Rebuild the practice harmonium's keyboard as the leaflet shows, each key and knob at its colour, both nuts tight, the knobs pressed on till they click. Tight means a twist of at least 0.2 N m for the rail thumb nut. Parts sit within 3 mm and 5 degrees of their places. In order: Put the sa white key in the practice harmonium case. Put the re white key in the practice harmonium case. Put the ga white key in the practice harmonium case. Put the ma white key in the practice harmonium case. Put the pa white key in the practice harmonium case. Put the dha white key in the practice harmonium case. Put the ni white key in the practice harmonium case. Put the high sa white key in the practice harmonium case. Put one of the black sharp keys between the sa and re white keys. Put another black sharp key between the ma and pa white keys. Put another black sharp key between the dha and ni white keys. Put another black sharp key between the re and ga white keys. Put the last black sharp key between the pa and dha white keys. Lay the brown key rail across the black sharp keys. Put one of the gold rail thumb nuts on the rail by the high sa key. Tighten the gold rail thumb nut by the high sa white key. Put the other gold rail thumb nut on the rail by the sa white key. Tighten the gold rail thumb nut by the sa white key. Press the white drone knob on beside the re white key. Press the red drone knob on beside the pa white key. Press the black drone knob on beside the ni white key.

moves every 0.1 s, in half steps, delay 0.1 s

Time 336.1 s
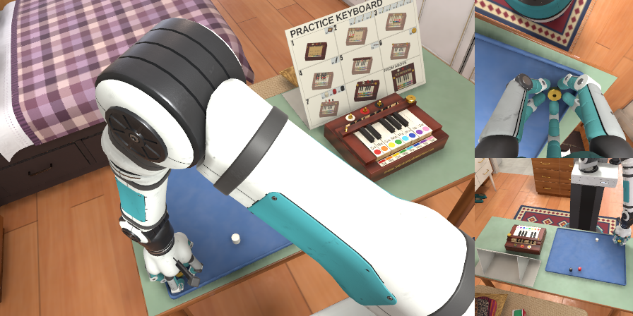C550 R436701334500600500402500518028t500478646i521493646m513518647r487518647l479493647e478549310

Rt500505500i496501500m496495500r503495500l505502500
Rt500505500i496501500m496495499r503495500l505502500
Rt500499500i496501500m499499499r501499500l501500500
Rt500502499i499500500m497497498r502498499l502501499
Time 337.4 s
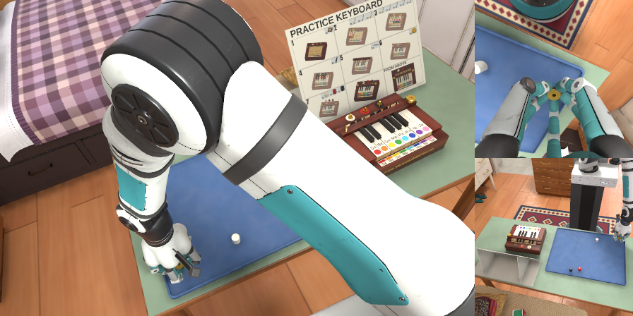C550 R440690337500600500401500513019t500482646i517494646m511514647r490514647l484494646e486539309

R588472567500466500500
R593476569500464500500
R593476569501464498500
R593478569501464498500
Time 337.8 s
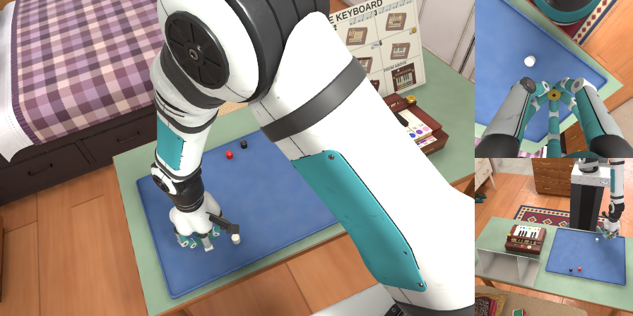C550 R459683352499600500401499487019t500482646i517494646m511514647r490514647l484494646e499533316

R593480571501464498500
R593482571501464498500
R593484569500464500500
R594486571500464500500
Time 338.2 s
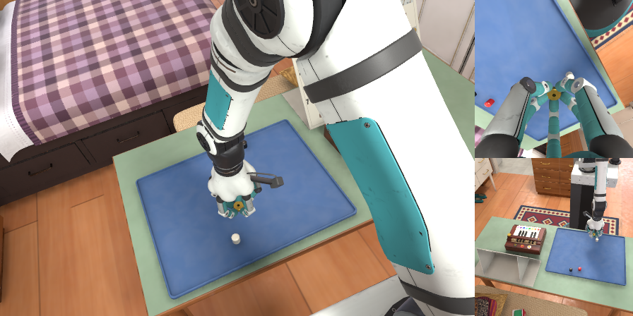C550 R479678367500600499408500460019t500482646i517494646m511514647r490514647l484494646e512531322

R594486571503464499500
R593486569503464499500
R593486571501464498500
R593490571501462498500
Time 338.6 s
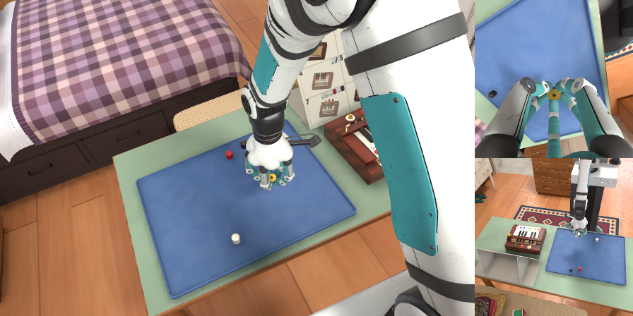C550 R500675383499600500422499437019t500482646i517494646m511514647r490514647l484494646e523531327

R593492571501462498500
R595492569501464498500
R595494569503464499500
R593496569502464501500
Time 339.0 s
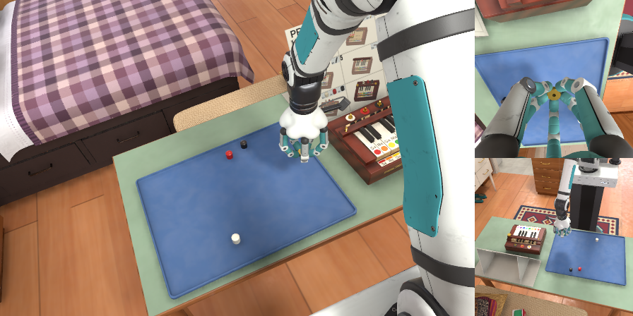C550 R521673400500600500443500418019t500482646i517494646m511514647r490514647l484494646e533535334

R591498568500464500500m491486491r508488492l513505493
R588498565501466498500
R576502558501470498500
R558510544501476498500
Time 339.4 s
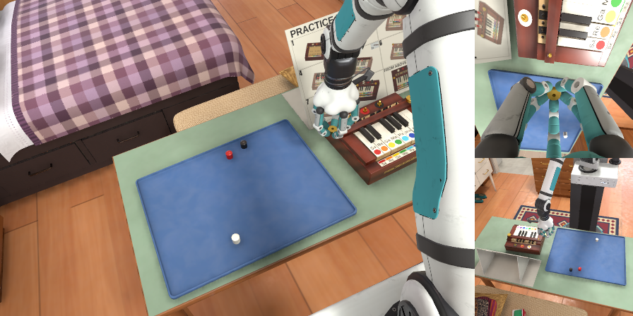C550 R541672415500600499467499406019t500482646i517494646m511514647r490514647l483494647e542542341

R538520528503486499500
R519528512502494501500
R506524502
hold
